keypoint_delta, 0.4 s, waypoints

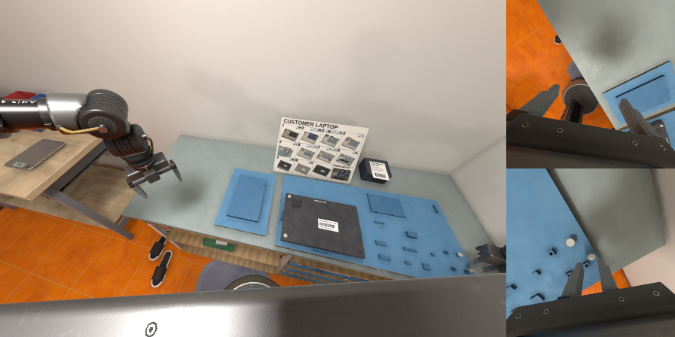R 830 707 108, 10 99 -7, 87 -12 -48, 27. L -317 494 324, 0 100 0, 82 0 58, 110. Base. Camera 1593, 0 78 63, 100 0 0

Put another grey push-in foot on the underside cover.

R516501489492496532461507498 L500500500 B500500500
